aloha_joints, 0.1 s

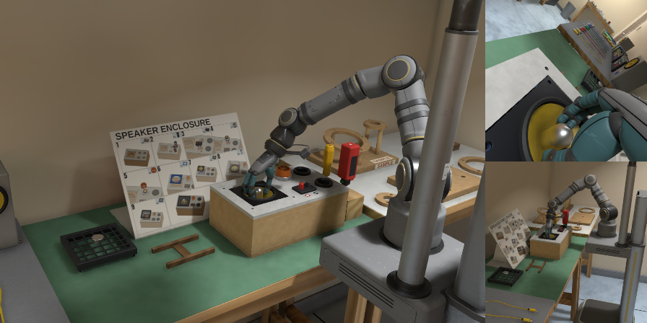R joints 35 38 55 109 10 38 -86, 434 183 125, 2 2 -100, 1 100 2, 35, tips 13 16 104, 20 63 105, 6 64 105. Torso joints 577. Base. Camera -555 937 729, 76 -53 -38, -56 -83 5
[0.614, 0.670, 0.967, 1.897, 0.181, 0.666, -1.509, 0.43, 0.013, 0.016, 0.104, 0.020, 0.063, 0.105, 0.006, 0.064, 0.105, 0.577, 0.000, 0.000, 0.000]

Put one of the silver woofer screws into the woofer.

[0.626, 0.649, 0.981, 1.895, 0.190, 0.686, -1.503, 0.44, 0.013, 0.015, 0.104, 0.020, 0.064, 0.105, 0.005, 0.063, 0.105, 0.577, 0.000, 0.000, 0.000]
